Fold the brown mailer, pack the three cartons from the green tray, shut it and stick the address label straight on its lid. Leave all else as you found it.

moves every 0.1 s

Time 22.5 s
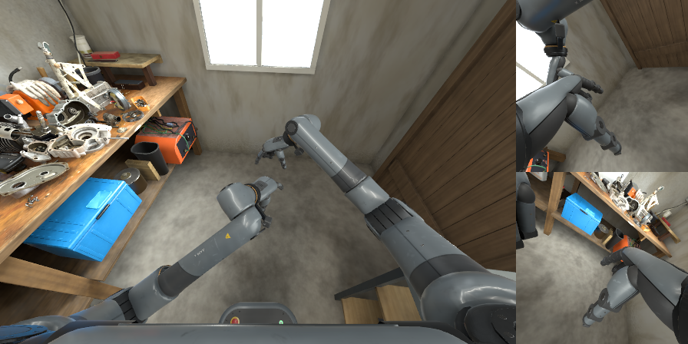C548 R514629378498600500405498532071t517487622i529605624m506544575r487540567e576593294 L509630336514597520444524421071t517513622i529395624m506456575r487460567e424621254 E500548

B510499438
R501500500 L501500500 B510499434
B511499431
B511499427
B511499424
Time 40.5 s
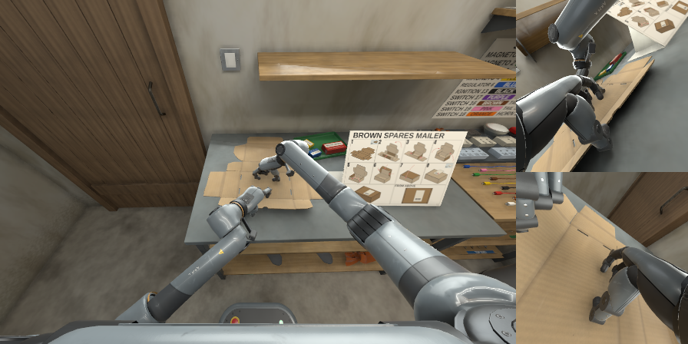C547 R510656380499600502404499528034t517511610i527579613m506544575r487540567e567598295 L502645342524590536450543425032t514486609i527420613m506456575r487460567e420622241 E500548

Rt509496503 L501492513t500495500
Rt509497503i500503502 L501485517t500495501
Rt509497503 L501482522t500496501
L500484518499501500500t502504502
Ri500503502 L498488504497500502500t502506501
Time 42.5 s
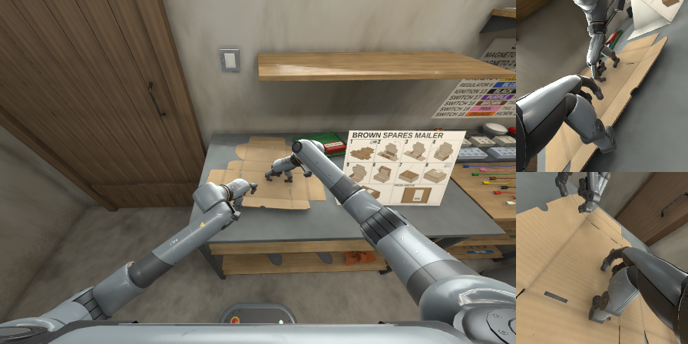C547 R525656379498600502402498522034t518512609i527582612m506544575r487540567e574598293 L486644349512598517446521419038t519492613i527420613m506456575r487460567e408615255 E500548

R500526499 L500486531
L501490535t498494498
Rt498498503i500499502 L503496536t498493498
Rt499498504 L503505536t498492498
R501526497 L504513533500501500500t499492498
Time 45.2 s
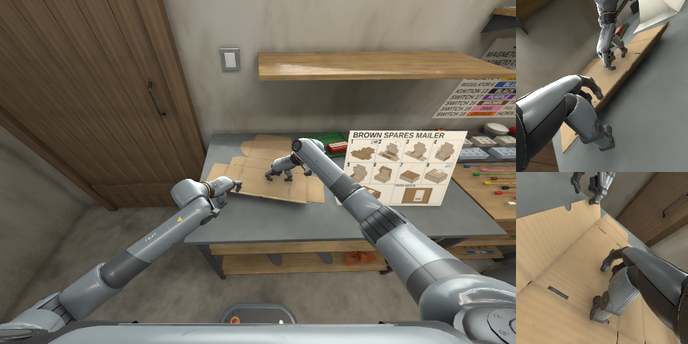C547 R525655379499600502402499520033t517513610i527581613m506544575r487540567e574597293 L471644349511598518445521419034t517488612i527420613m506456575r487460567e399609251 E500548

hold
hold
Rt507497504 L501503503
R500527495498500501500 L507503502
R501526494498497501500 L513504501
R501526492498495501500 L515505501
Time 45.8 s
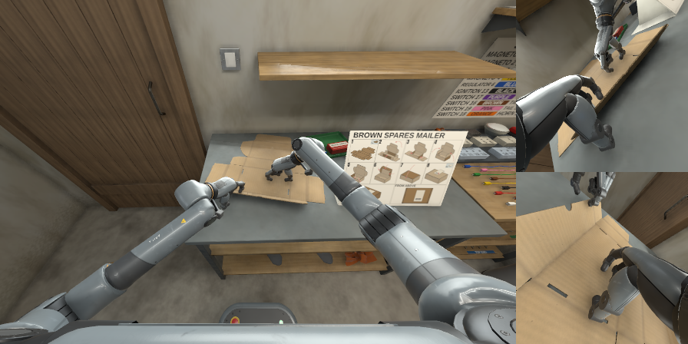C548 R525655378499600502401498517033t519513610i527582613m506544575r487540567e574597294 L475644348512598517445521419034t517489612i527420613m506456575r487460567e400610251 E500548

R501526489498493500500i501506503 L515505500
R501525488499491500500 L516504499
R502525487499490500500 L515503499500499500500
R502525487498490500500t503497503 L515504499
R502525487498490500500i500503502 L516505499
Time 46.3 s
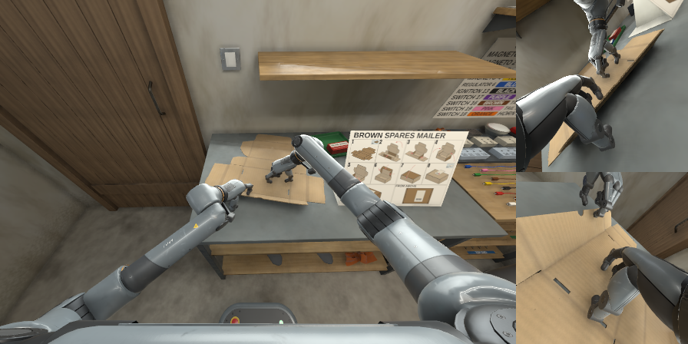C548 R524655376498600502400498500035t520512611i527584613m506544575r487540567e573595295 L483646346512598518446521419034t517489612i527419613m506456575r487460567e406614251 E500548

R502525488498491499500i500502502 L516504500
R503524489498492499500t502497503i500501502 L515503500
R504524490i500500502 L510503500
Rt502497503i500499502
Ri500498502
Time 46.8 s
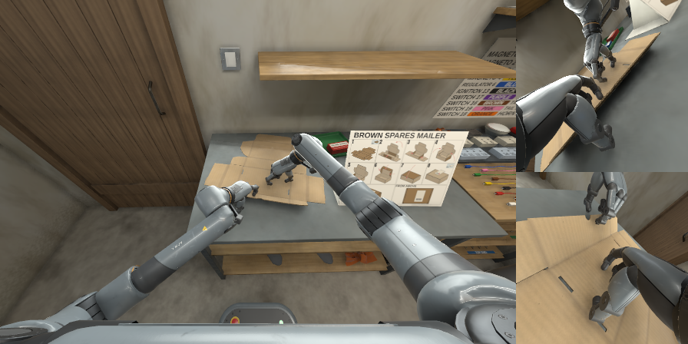C548 R524655374498600501400498491035t517512610i527585613m506544575r487540567e572594296 L488646345511598518446521419034t517489612i527419613m506456575r487460567e410616252 E500548

Ri500497502 Li500499501
R503524493
Ri499496502
L501501502i500501500
Ri499495502 L501501501
L501501501
Rt503498503i499494502 Li500500499
hold
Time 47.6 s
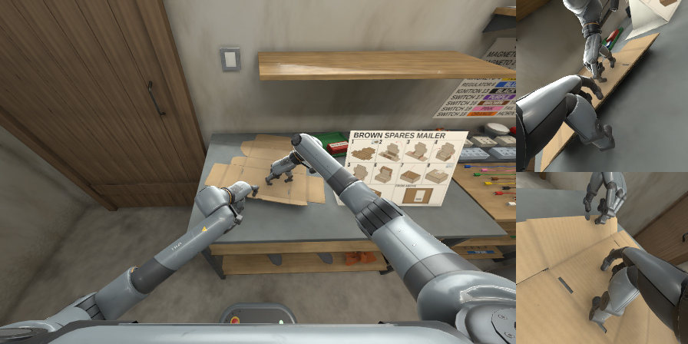C548 R524655374497600501400498491036t517511611i527583614m506544575r487540567e572594296 L488646345512598518446521419035t517489612i527419613m506456575r487460567e410616252 E500548

Ri499494501
R505518494t504499503
R505507494i499493501e508502496
R503496496499503499500
R500487500500510500500i500497500
R495483505500518501500t500499500i500502499
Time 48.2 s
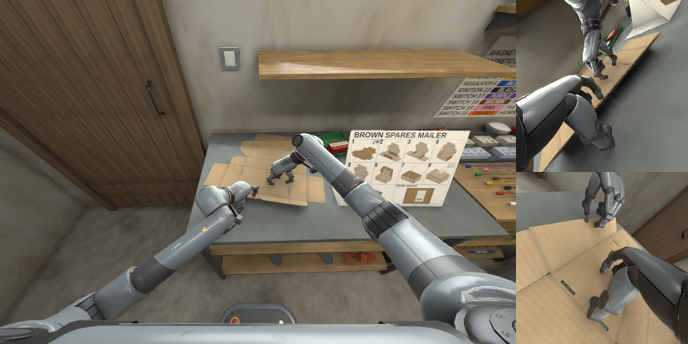C548 R524652372499600500400499497033t521510614i527576615m506544575r487540567e576595293 L488646344511598517446521419035t517489612i527419613m506456575r487460567e409616250 E500548

R492486508500524501500t497501499i500504499
R490492509500526500500t497501498
R490494510500527500500i500502499
R493495508500521501500
R496497503501510501500t499500500
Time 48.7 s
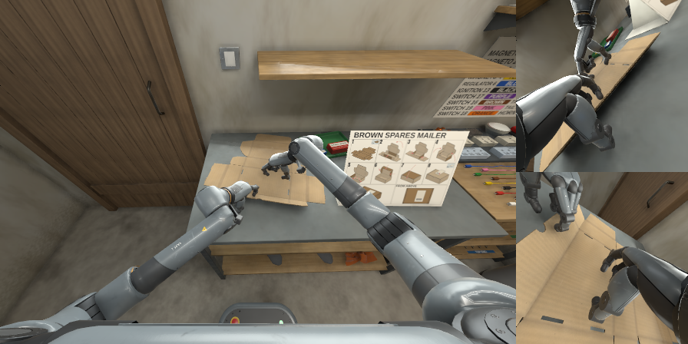C548 R520647377498600500409498541034t518511612i527580613m506544575r487540567e578599288 L488647344511598517446521419035t517489612i527419613m506456575r487460567e410616251 E500548

hold
R500501500500500500500
hold
hold
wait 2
Rt500499502i500504504
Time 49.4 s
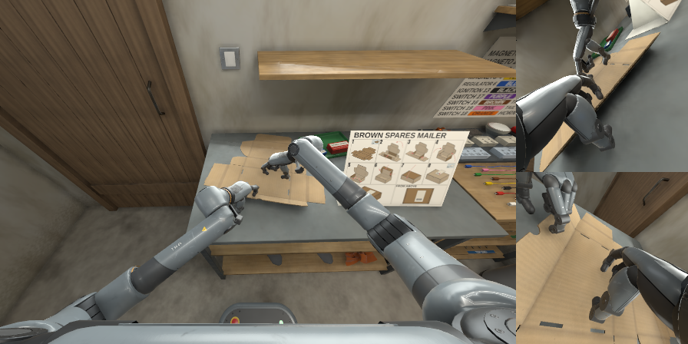C548 R520647377498600501410498543034t517511612i527581613m506544575r487540567e578600288 L488647344511598517446521419035t517489612i527419613m506456575r487460567e410616251 E500548

Rt500492508i501511510
Rt500483511i502519511
Rt500480507i501518506
Rt500485501i501508501
Ri500504499
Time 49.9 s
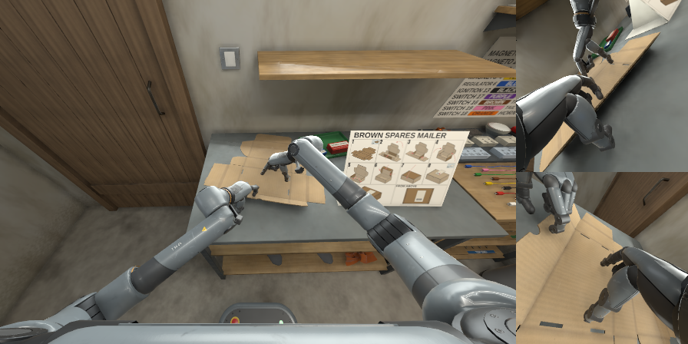C548 R520647377498600501410498543067t517490623i529603624m506544575r487540567e578600288 L488647344511598517446521419035t517489612i527419613m506456575r487460567e410616251 E500548

hold
hold
hold
R500507500500500499500
R500514499
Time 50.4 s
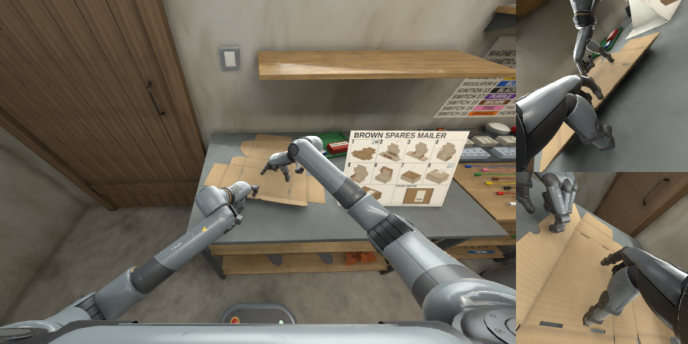C548 R520648377499600501410498543071t517488622i529606624m506544575r487540567e578600288 L488647344511598517446521419035t517489612i527419613m506456575r487460567e410616251 E500548

R500517499
R500515500
R500508499500499500500 L500500499
R500504496500496500500 L500501498
R501504495500494500500 L500502497
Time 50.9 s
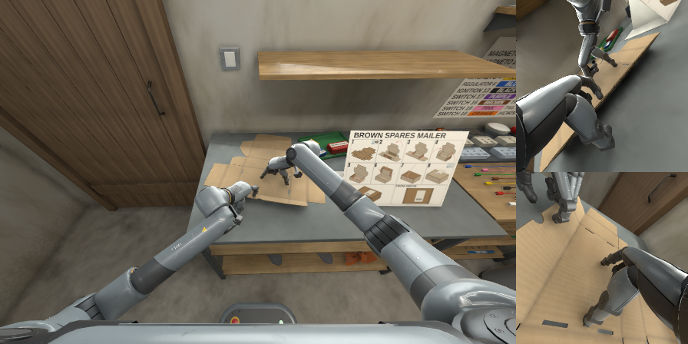C548 R520653377499600501409499540071t516487621i529606624m506544575r487540567e577601288 L488647344511598517446521419035t517489612i527419613m506456575r487460567e410616251 E500548

R502504494500492500500 L500502497
R502504492500491501500t501500500i500499500 L500501498
R502504492500491501500t502500500 L500501498i500501501
R502504493500492501500
R502504494499493501500 Li500501500
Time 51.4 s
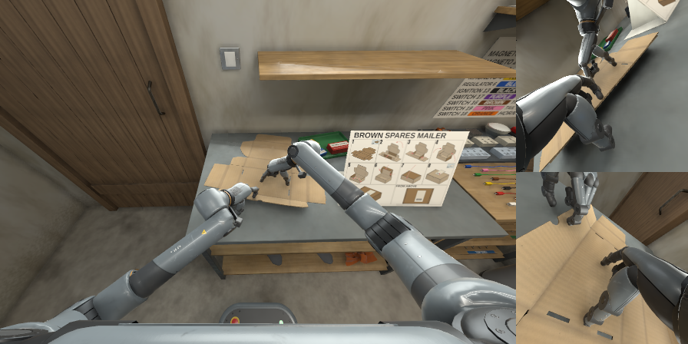C548 R520653374499600501403499526070t516488621i529605624m506544575r487540567e577600288 L488647343512598517446521419035t517489612i527418613m506456575r487460567e410616249 E500548

R501504495499495501500 L501501500
R501503496500497501500t503500500
R501499497t503501500 Li500501500
R501493498t503502500 L500500500
R501483499t502504501
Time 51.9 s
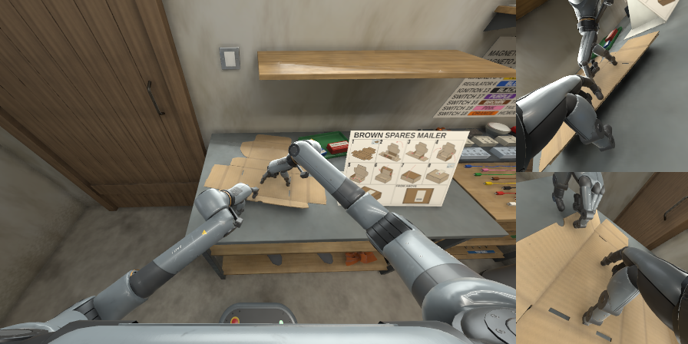C548 R520652372499600501402499521069t518489621i529605624m506544575r487540567e578599288 L488647343511598517446521419035t517489612i527419613m506456575r487460567e409616249 E500548

R500477500500500500500t499500501
R500483500t498498500 Li500499500
hold
Rt499498500
hold
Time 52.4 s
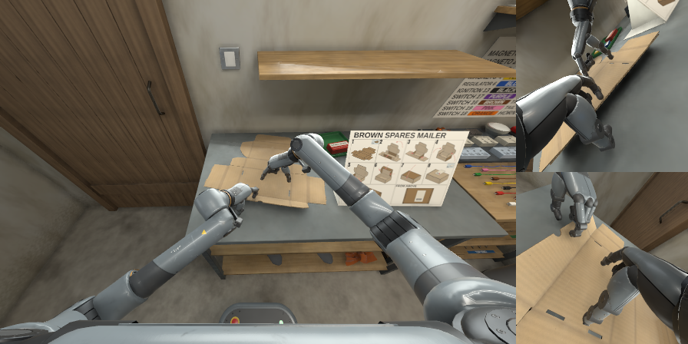C548 R520646372499600501402499521071t517487622i529605624m506544575r487540567e580598289 L488647343511598517446521419035t517489612i527419613m506456575r487460567e409616249 E500548

hold
hold
L500499499
L499498498
L499499498
hold
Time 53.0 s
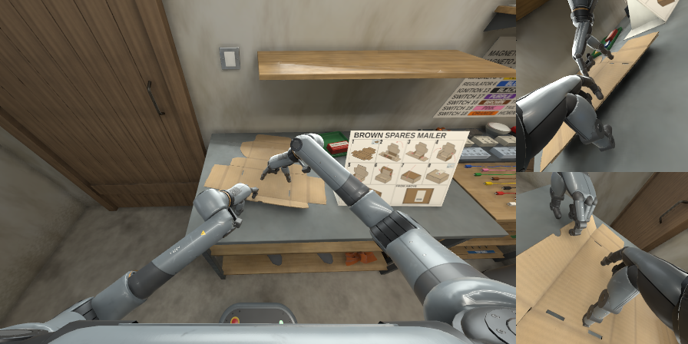C548 R520646372499600501402499521071t517487622i529605624m506544575r487540567e580598289 L488647342511598517446521419035t517489612i527419613m506456575r487460567e409616249 E500548

hold
hold
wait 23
R507504506500506500500t500509502i499492502 L498501504500503500500
R514508511500513500500t500511502i499490502 L495501508500506500500
R517511513500515500500i499492501 L494502511500507500500
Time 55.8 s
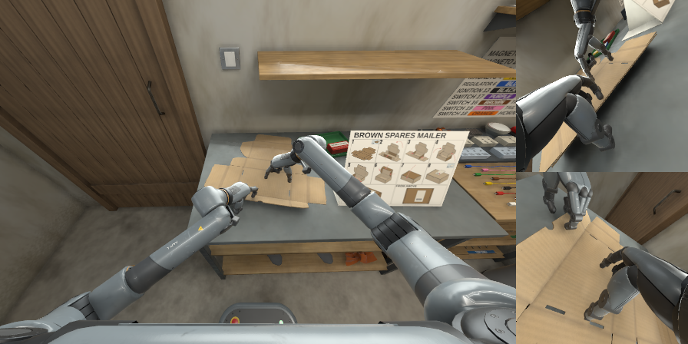C548 R524648375499600501405499533058t517496624i528597625m506544575r487540567e580598288 L486647344512598517441521422035t517489612i527419613m506456575r487460567e407615251 E500548

R514512512500513500500t500501500i500499500 L494502511500507500500
R509513507500508500500t500507501i500494501m500500499r500500499 L494501510500507500500
R503513502t500501500i500499500m500499500r500501500 L493501510500507500500
R500513500t500505501i500495501m500500499r500500499 L493502510500507500500
R500514500500500500500t500512501i499489501m500500497r500500497 L494502510500506499500
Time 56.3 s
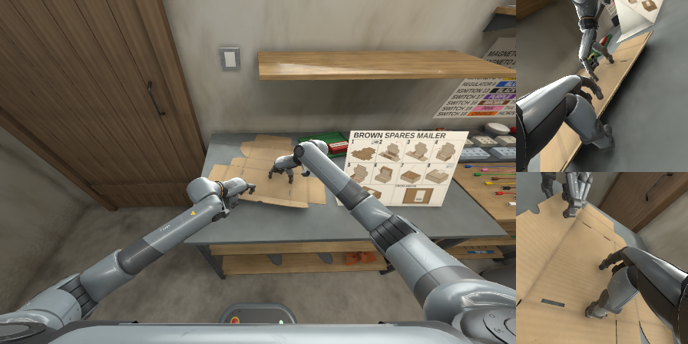C548 R527653378499600501409499542053t517498624i528592626m506544574r487540566e580600288 L483648350514598515431521430035t517489612i527419613m506456575r487460567e402609259 E500548

Rt500515501i499488500m500500497 L497501507
Rt501518501i499485500m500500497r500500497
R502514500t501520501i499484500m500500497r500500497
Rt501517501i499488500m500500497r500500497
Rt501514501i500492500m500500497r500500497
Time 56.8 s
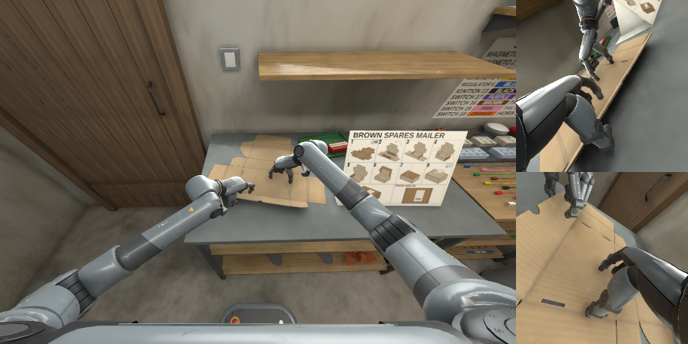C548 R527653379499600501409498542051t517498624i527589626m506544569r487540561e579600288 L483648351515598515430521431035t517489612i527419613m506456575r487460567e401607261 E500548

Rt501511501i500495500m500500497r500500497
Rt500508501i500498501m500500497 L500502504
Rt500504501i500501501m500500497r500501498 L500503505
Rt500503500i500503500m500500499r500502500
Rt500504501i500502500m500500501r500501501
Rt500509501i500497500 L500502503
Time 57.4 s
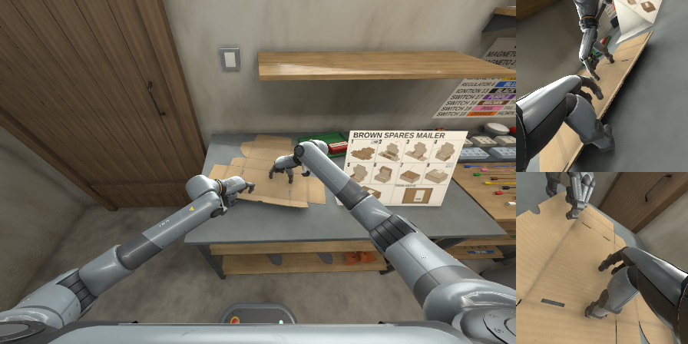C548 R527652379499600501409498541051t517498624i527589626m506544566r487542559e579600288 L483648352515598515431521431035t517489612i527419613m506456575r487460567e401607261 E500548

Rt500512501i500494500m500501500
Rm500501499r500501499 L501501502
R502513500m500501498r500501498 L500498493
R502510500t500510501i500497500 L499494485
R502508499t500507501i500499500 L499485488501500499500
R501505500t500505501i500501500 L501475498503500497500
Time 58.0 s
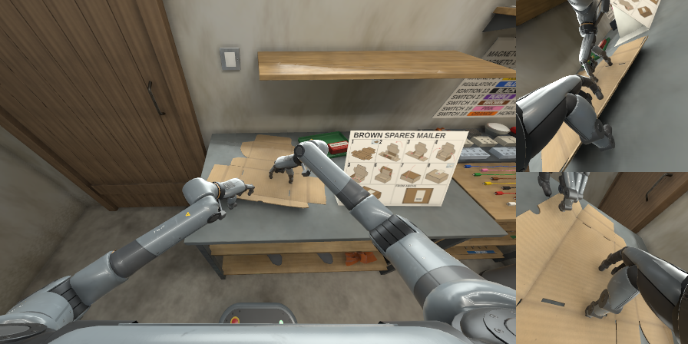C548 R527652378499600501409499542052t517499624i527589626m506545564r486543557e580600288 L482645347516597516431522432035t517489612i527419613m506456575r487460567e399607257 E500548

Rt500503500i500502500m500499501r500500501 L504478513504501495500
Rt500501500i500502500m500499502r500499502 L507487526505501495500
Rt500502500m500499503r500499503 L508496533505500495500
Rt500501500i500502500m500500503 L508504534505500495500
Rr500499502 L507511530504500495500
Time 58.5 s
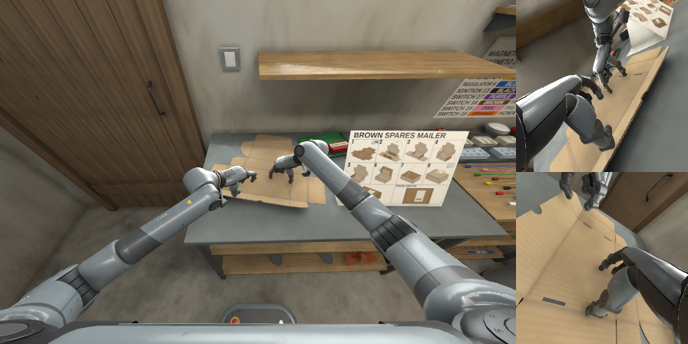C548 R527652378499600501409499541051t517500624i528590626m506544567r487542560e580600287 L486639359525594524433534435035t517489612i527419613m506456575r487460567e402607264 E500548

Rm500500502 L505515526503500497500
L504517523503500498500
L504517521502500498500
L502517515501499498500
L501515507
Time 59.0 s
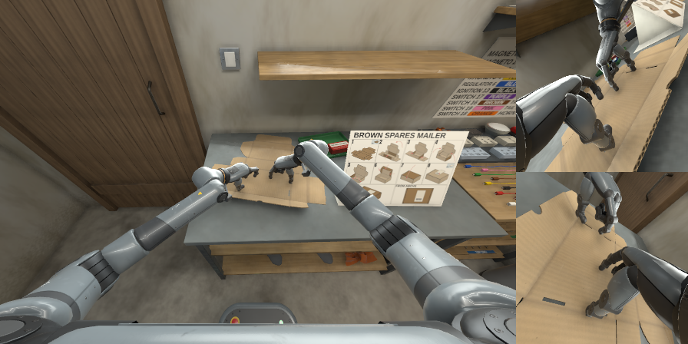C548 R527652378499600501409499541051t517499624i528591626m506544569r487541561e580600287 L488647371529592528435540436035t517489612i527419613m506456575r487460567e407607270 E500548

R501505499500499500500 L501511499501499500500
R501505499500498500500 L501504494500497500500
R500505498500496500500t500502501 L501501490500495500500
R500505497500494501500i500499500m500500499 L502501487500494500500
R500505497499493501500t500504500i500498500 L502502487500493500500
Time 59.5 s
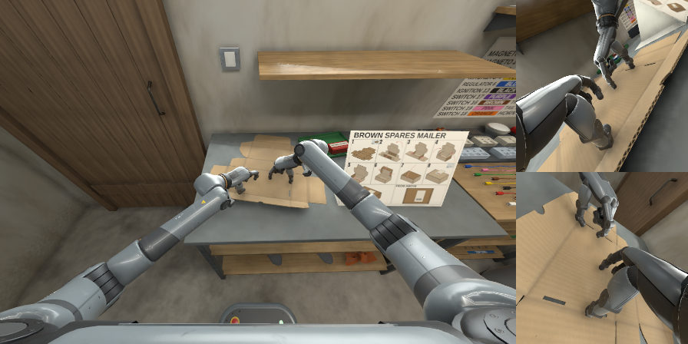C548 R526652377499600501406499535052t517499624i528592626m506544569r487541561e580599288 L489649367527591531439541432033t516487612i527419613m506456575r487460567e411613264 E500548

R500505497499493500500t500507501i500495501m500500498r500501499 L502502487500492500500
R499505497500493500500t500511501i499491501m500500497r500501498 L502502488499492500500t502503500
R499505497500493501500t500509501i500492501m500500497r500501497 L502502489499493500500
R499505497500494500500t500511501i499491500 L502502491500494500500t502504500
R500505498500496500500t500512501i499492500m500501498r500501498 L501502493500495500500t502504500
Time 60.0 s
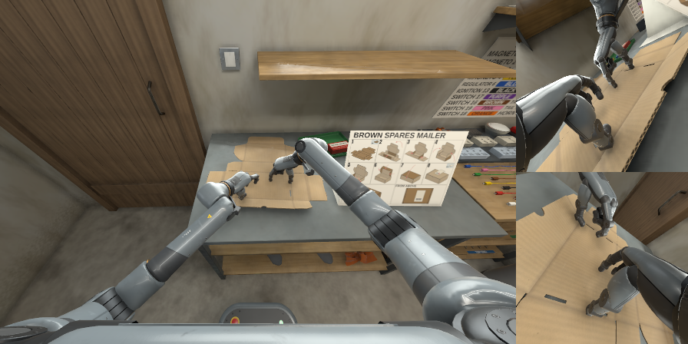C548 R526652376499600501403499524048t517501624i527588626m506544565r487542558e579598290 L489649362523591533447541425034t516487612i527419613m506456575r487460567e418619253 E500548

R500505498499498500500t501510501i500494500
Rt500506500i500499500 Lt502503500
Rt501502500i501503500r500500499
Rt501500500i501505500 Lt502502500
R500506500t501497500i501507500m500499502r500499501 L500501500
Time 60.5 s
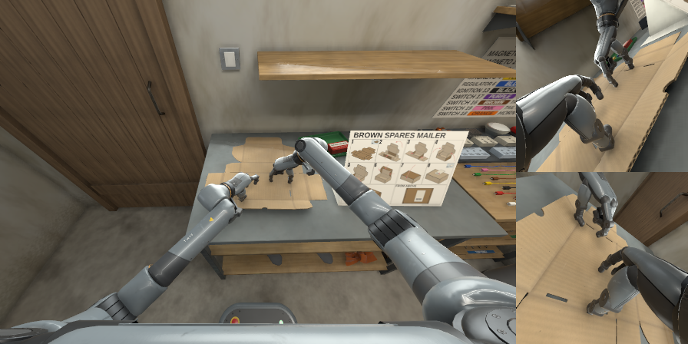C548 R526652375499600500403499522046t516503624i527587626m506545564r486543556e579598290 L489649361522592534449540424035t517489612i527419613m506456575r487460567e419620251 E500548

R500509500i501507499m500499503r500499503 L498494502499501500500
R501512500t500499500i500503500m500499504r500499504 L495485503497503502500
R502515499t500504500i500497500 L495480493496503503500t499500500
R502517499t501509501i500493501m500500499r500500499 L497482480495502503500t499499500
R502518499t501510501i500492500r500501498 L498488472495501503500t499498500
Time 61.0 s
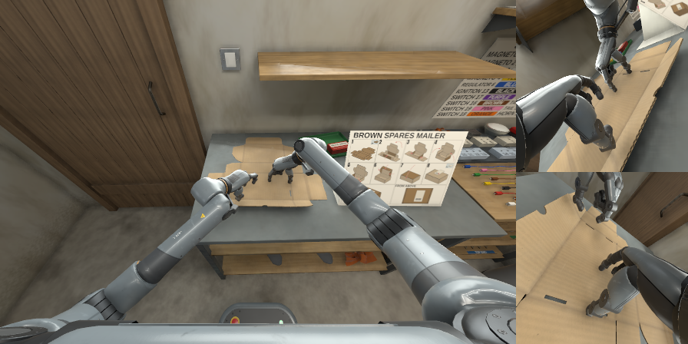C548 R525652376499600501402499522050t516501624i527590626m506544567r487542559e578598291 L488640355520594527445534424036t518489612i527419613m506456575r487460567e414618254 E500548

Rt501509501i500493500m500500497r500501498 L499492470495500503500
Rm500501498r500501498 L499499469495500503500
Rt501508501i500495501m500501498 L499504471495500503500
Rt501506501i500497501 L499512477496500503500
Rt501504500i500498500 L500519484497500502500
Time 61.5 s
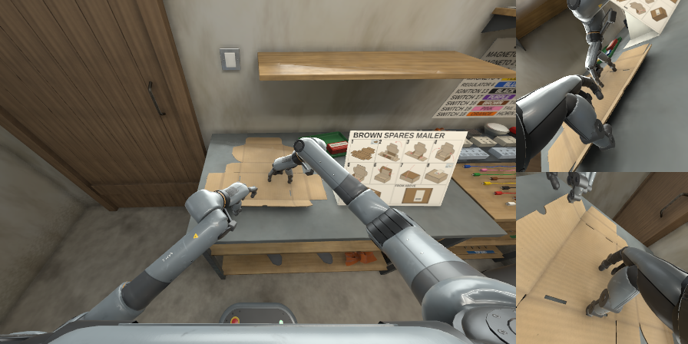C548 R525652377499600501403499522050t516501624i527590626m506545564r486543557e578598291 L487642339515597521443525422034t518488612i527419613m506456575r487460567e410618244 E500548

Rt501506500i500497500 L499523497
Rt501510501i500493500 L499522508
Rt501507501i500495501 L500516516
Rt501504501i500498500 L501509519
Rt500502500i501500500m500500501 L501498520498500501500
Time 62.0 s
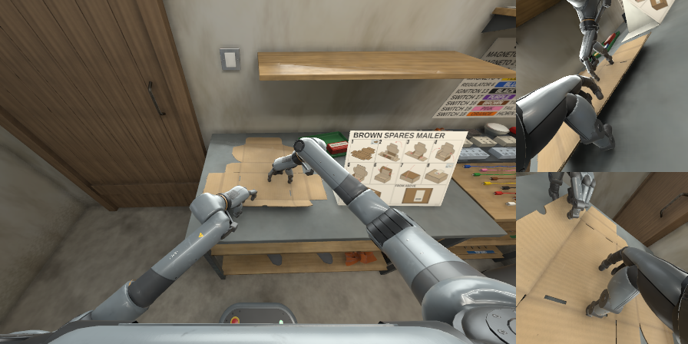C548 R525652376499600501403499522050t516500624i527590626m506545564r486543557e578598291 L486650343514597519443524421034t518488612i527419613m506456575r487460567e412618244 E500548

Rm500500502r500499501 L501489518497500502500
Rt500501500i500502500m500499503r500499502 L501483520
Rt501500500m500499503r500499503 L501482522498500501500
Rt500499500i500503500m500499503r500499503 L500484526
Ri500504500m500500503r500499503 L501489529t499500500
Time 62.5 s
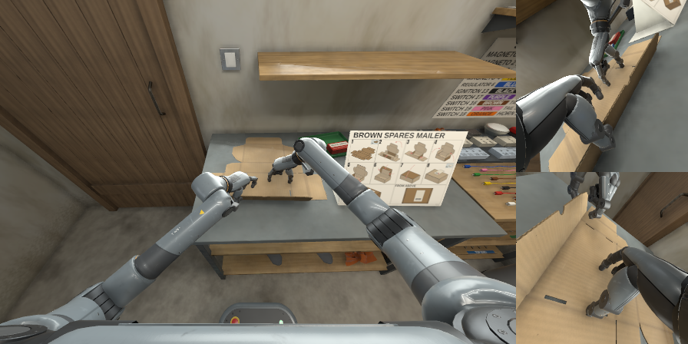C548 R525652376499600501402499522050t516500624i528590626m506544568r487541560e578598291 L486641353512598517443521421035t518489612i527419613m506456575r487460567e413616257 E500548

Rt500498500m500500503r500499503 L501495531
Rm500500503r500500503 L501500532
L501506529
Rt500499500i500502499 L501510525t498498499
Rt500502501i500498500 L501513521
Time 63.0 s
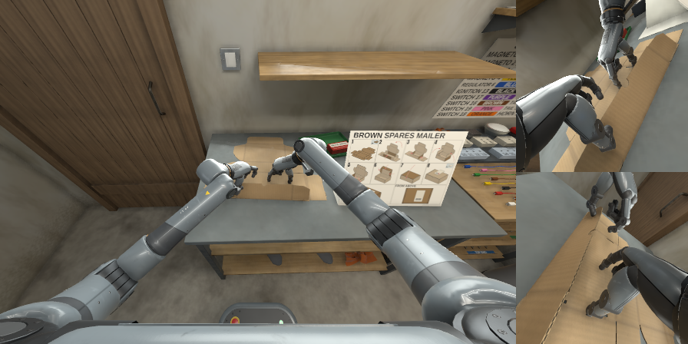C548 R525653377499600501403499523051t516500624i528593625m506544572r487541564e578598291 L487642367512598516443520421036t518490612i527419613m506456575r487460567e416614268 E500548

Rm500500498r500500498 L501514519t498497499
Rt500501500i500499500m500500497r500500497 L501511513t498497499
Rr500500498 L500506506t498497499
Rt501503501i500496501m500500498r500500498 L500499494
Rt501502501i500498501 L499492482t498497499
